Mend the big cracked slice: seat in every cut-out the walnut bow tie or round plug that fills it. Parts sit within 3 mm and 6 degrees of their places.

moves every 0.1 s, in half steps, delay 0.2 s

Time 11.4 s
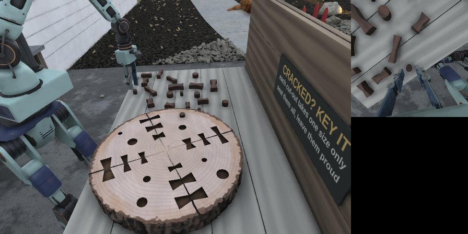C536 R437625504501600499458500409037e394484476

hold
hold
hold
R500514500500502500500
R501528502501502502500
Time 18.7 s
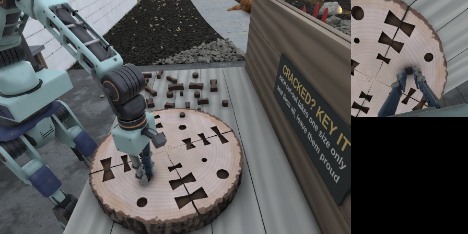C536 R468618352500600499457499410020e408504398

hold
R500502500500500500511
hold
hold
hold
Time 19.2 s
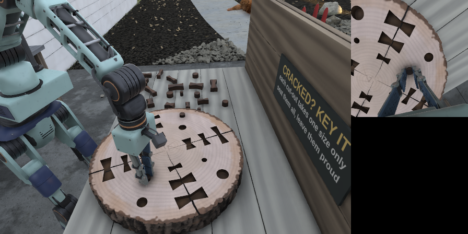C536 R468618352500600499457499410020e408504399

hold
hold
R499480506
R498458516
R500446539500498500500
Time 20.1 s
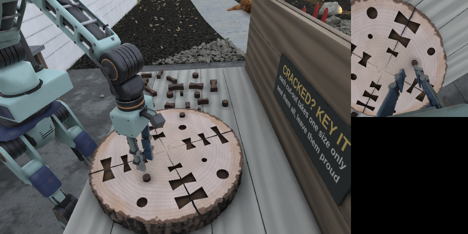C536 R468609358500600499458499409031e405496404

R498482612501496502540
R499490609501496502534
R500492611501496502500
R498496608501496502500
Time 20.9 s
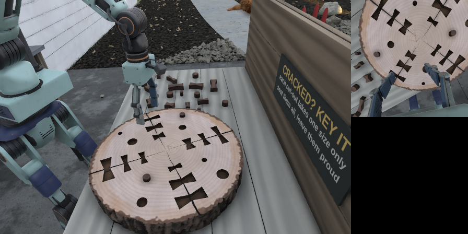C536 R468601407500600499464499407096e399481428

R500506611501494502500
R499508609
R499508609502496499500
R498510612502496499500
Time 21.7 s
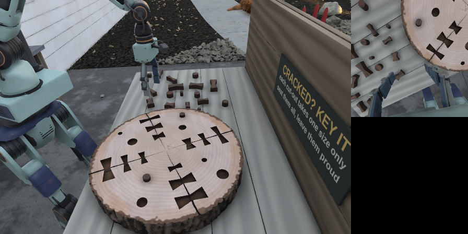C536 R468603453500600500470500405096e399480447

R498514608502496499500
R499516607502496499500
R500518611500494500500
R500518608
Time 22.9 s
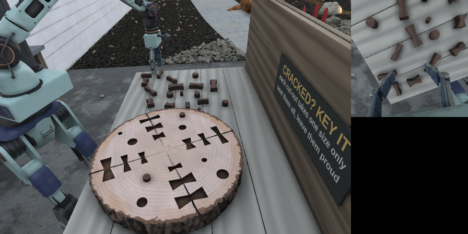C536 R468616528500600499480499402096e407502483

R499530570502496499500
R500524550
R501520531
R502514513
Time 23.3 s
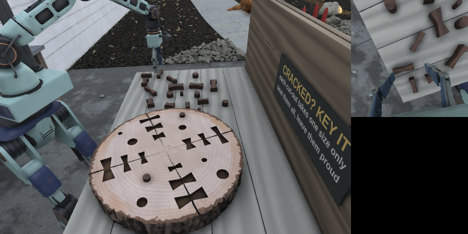C536 R467623548500600499483499402096e409516494

R501510504
hold
hold
hold
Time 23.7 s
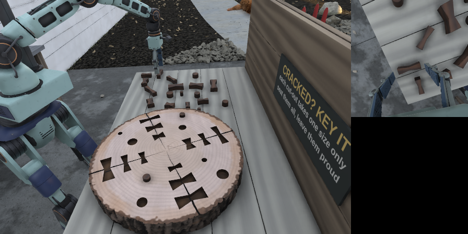C536 R467626552501600500483500401096e409521497

hold
R501512502
R503522501
R503524501
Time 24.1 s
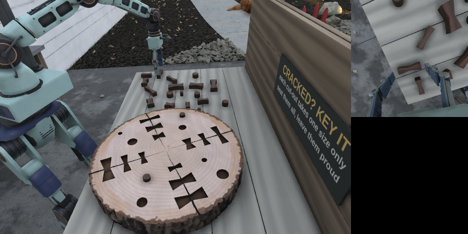C536 R467626552501600500483500401096e409521497

R502516499
R500510500
hold
R500502500
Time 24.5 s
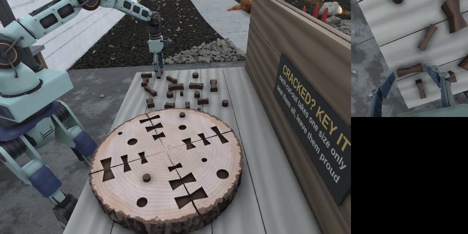C536 R468631552501600500483500401096e410524498

R499500498500500500460
R500500500500500500460
R500500500500500500460
R500500500500500500460
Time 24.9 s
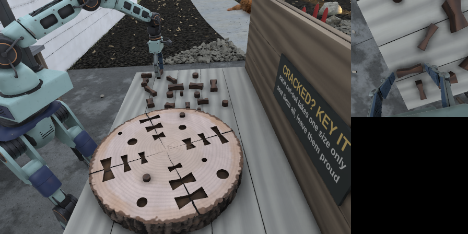C536 R468631552501600500483500401096e410524498

R500500500500500500460
R500500500500500500490
R500500500500500500490
R500500500500500500490
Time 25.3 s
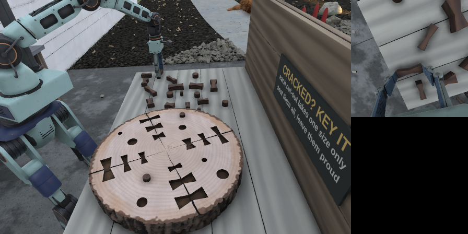C536 R468631552501600500483500401079e410524498

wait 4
R499486488500502500500
R499470469500506500500
R499462445500514500500
R499464423500520500500
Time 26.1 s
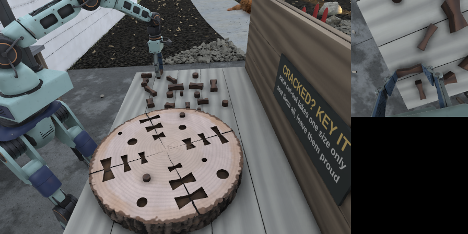C536 R468630551501600500482500402078e410523497

R498466407500522500500
R498468400498524501500
R498472397498526501500
R498474393499526503500
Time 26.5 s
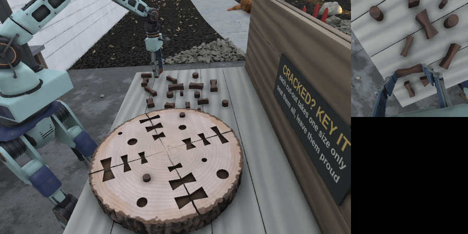C536 R467622536502600501470501405078e408507488

R497478391499526503500
R499480395498524501500
R499482395498524501500
R497482396498526501500
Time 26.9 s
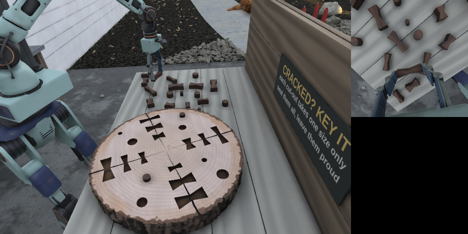C536 R467617513501600501452501412078e405495477

R498484393498526501500
R496484394500524500500
R497486396500524500500
R499488395498526501500
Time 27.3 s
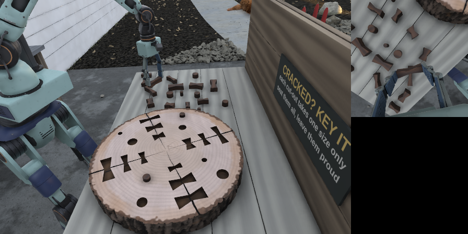C536 R466613489501600500436501424078e403487466

R500490392499526503500
R498492393499524503500
R497492391498526501500
R500494392497526499500
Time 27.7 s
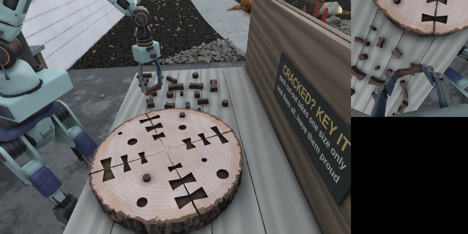C536 R466611469501600500424501435078e400482456

R498500393500524500500
R499504395500524500500
R500508411500520500500
R500512432498514501500
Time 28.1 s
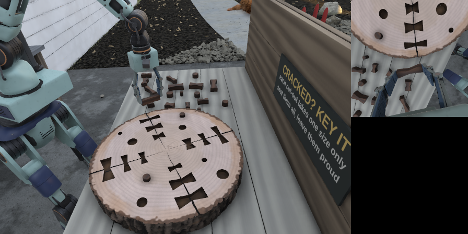C536 R465609442500600500412500453078e400481447

R500514454497508499500
R499512474497504499500
R499508488
R501506497
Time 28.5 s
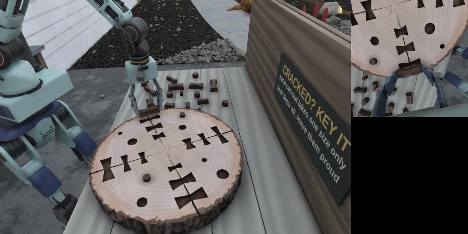C536 R465612426500600500407500464078e402482441

R500502500500500500500
hold
hold
hold
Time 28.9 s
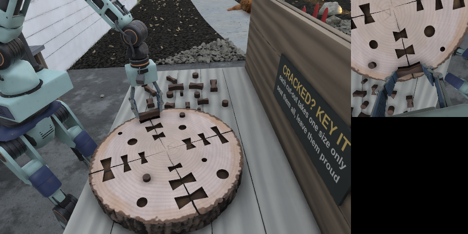C536 R465613425500600499407500464078e403483441

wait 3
R502506496
R503512493502502499500
R501512494
R499510498
R500512500
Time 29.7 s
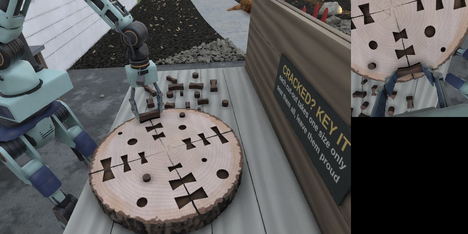C536 R465614424500600500407500464078e404484440

R500516500
R500520500
R500518500
R500508500
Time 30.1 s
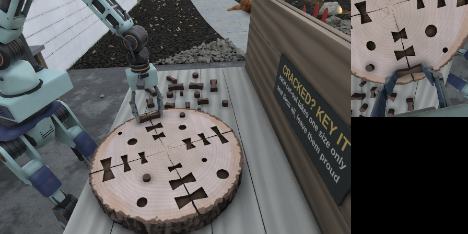C536 R465617424500600500406500465078e405485440

R500504500
hold
hold
R501504502501500502511
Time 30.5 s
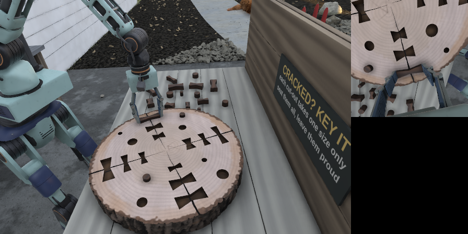C536 R465618424500600500406500465078e406485439

hold
hold
hold
R499498498
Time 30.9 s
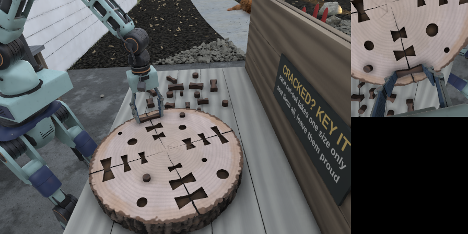C536 R465619424500600501406500465085e406486439

hold
hold
hold
R502480503500498500500
R507458510
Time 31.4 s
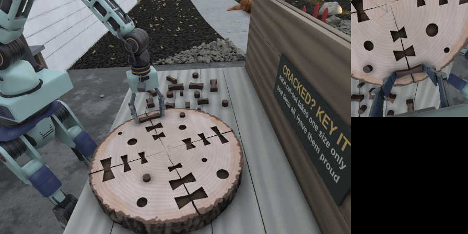C536 R465619424500600501406500465090e406486439

R516446530500494500500
R527444554500488500460
R536458579500482500460
R541478590498480501460
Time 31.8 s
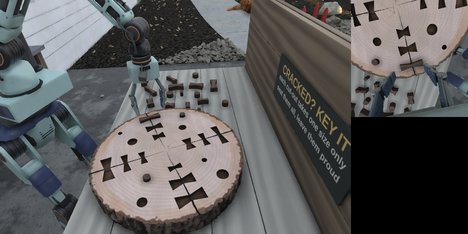C536 R467609429500600501408500462090e403483441

R546494597500478500500
R548506596500478500500
R546516594501480497460
R546522597502480499460
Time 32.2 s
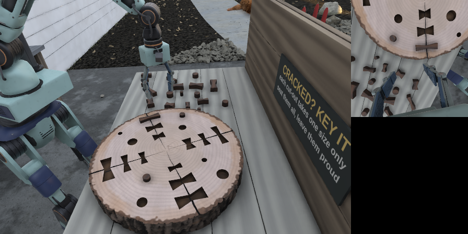C536 R477605448499600500415499448085e405485449

R545528595502480499465
R545534592501480497500
R543540592501480497500
R542544587502480499500
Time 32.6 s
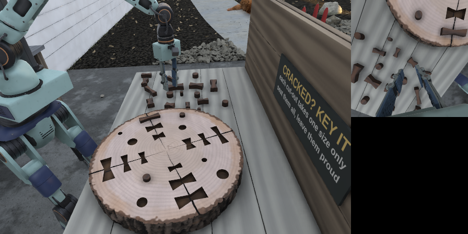C536 R486609467499600500423499437039e412494457

R536546575502482499500
R526544557502488499500
R516536535501492497500
R511530519
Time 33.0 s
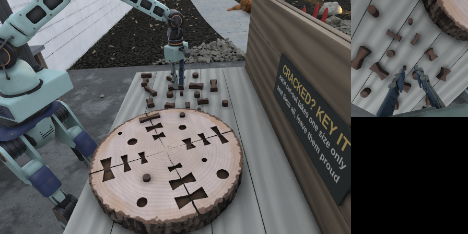C536 R495620487499600500433499425032e420508466

R506518508
R501510502
hold
hold
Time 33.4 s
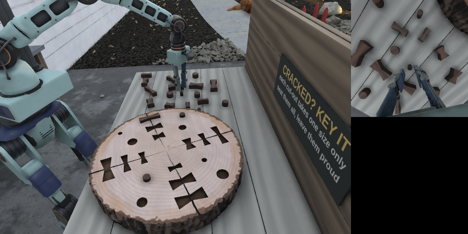C536 R498625491500600500435500424032e423515469

hold
R502514496
R502526496
R501528497498498501500
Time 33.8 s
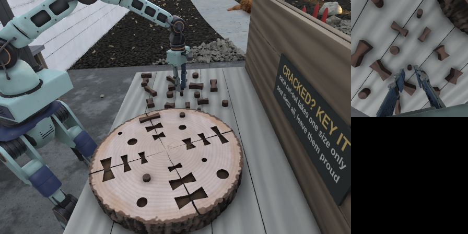C536 R497626491501600500435501424032e423515469

R500516500
R500510500
hold
hold
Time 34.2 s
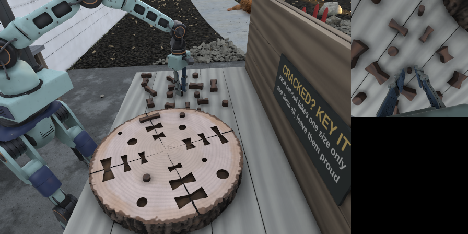C536 R498631490500600499436500423032e424518469

R500500500502500499468
hold
hold
hold
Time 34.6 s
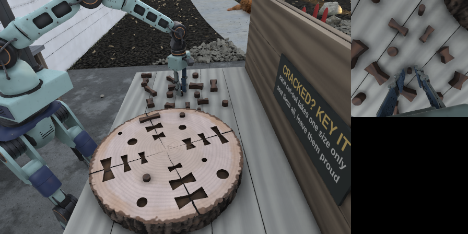C536 R498631490501600500436500423030e424518469

R500500500
hold
hold
hold
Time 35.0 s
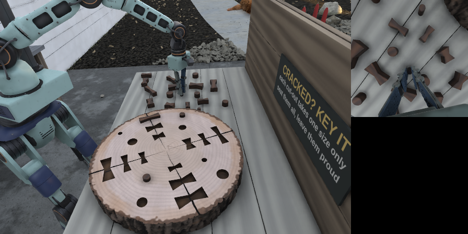C536 R498631490501600500436500423014e424518469

R492484491
R483466478
R469456458
R454456442
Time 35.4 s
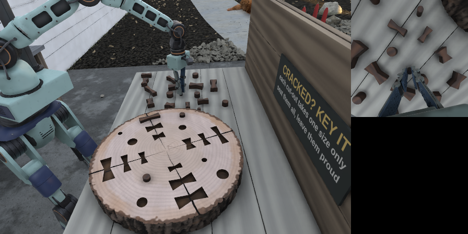C536 R497630489501600500436500423014e423516468

R443456430
R438458421
R437464417
R437468417
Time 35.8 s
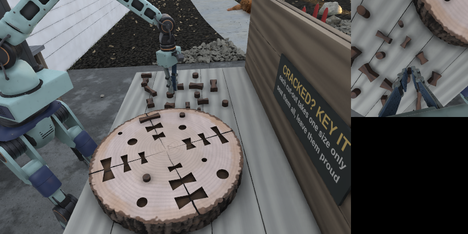C536 R488620478501600500436501423014e416501462

R436470415
R436472415
R436476415
R435478411
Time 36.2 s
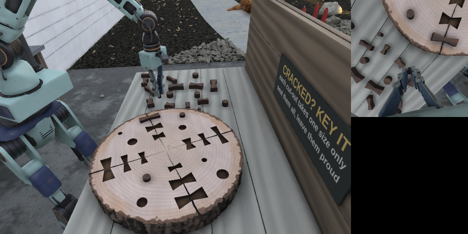C536 R472612457501600500436501423014e406486452

R435480411
R435482411
R437486410499502503500
R439492409
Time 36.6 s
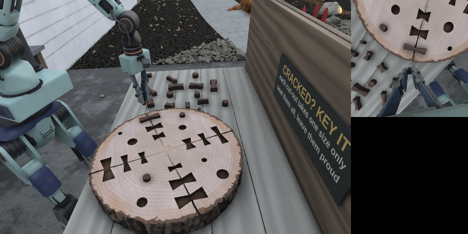C536 R457608438501600500436501423014e396477443

R440500408
R445508411
R459516424
R474524443
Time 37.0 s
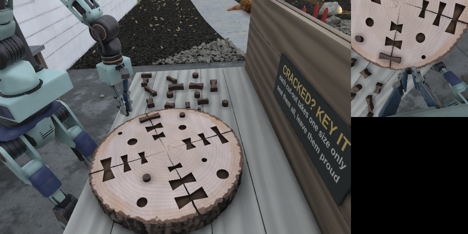C536 R445606420501600501435501424014e387473435

R488526465
R497522481
R500512493
R501506497
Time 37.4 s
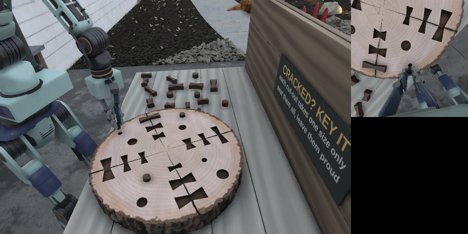C536 R439612407500600500435500424014e387473429

hold
hold
hold
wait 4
R503506498
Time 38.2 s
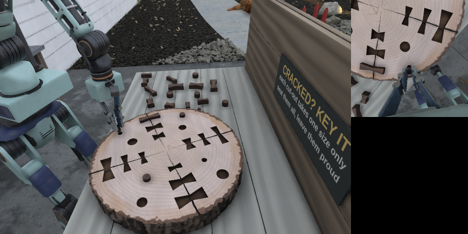C536 R439613406500600500435500424014e389474428

R504512495499500498500
R504514495
R502512499
R500514500
R500520500
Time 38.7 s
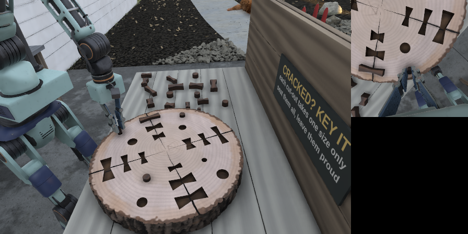C536 R439615405501600500435500424014e390475427

R500532500
R500534500
R500530500
hold
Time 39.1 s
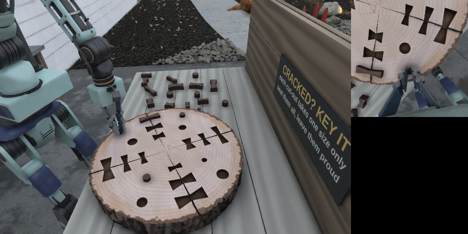C536 R439617405501600500435500424014e392477427

R500510500
R500500500
R498498501
hold
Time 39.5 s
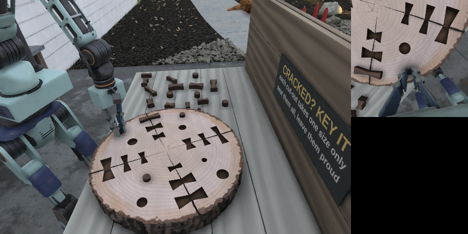C536 R439619405501600499435500424014e393477426

hold
R500498500500500500511
hold
R500498500
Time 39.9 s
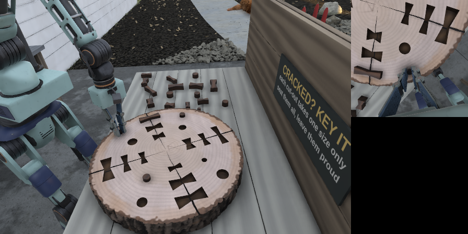C536 R439619405501600500435500424014e393477426

hold
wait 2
R504482507
R510466518
R520462540
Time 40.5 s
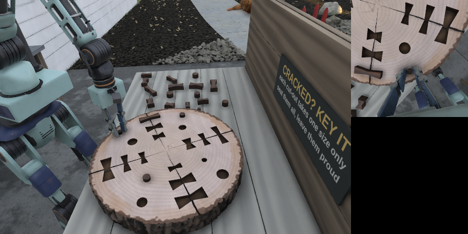C536 R439618405501600500435500424025e393477426

R531466561500500500524
R540474577
R544484586
R546494590
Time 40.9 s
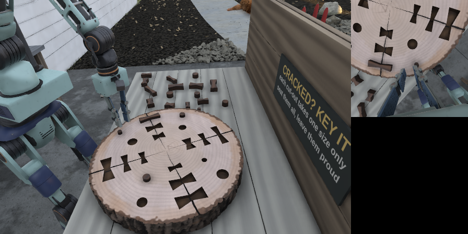C536 R444611413501600499435500424025e389474432

R544500591
R546502590
R546506590
R547510591
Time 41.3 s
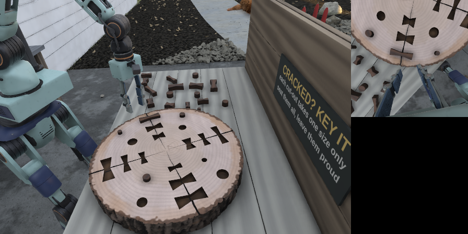C536 R452609430501600499435500424049e393476440

R544512591
R545514588
R545516588
R544520586500500500500
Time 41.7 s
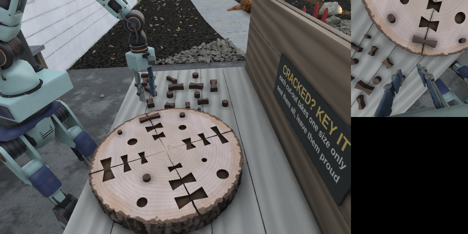C536 R464610452501600499435500424049e399481449

R543524589
R544528586
R541530583
R535532570
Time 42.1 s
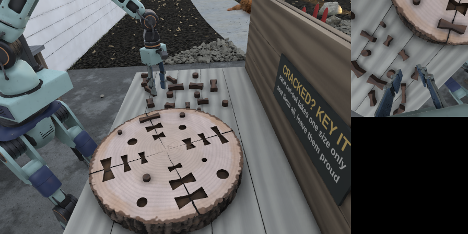C536 R473615472500600499435499424049e407489459

R528532556
R519528535
R512524521
R506516508
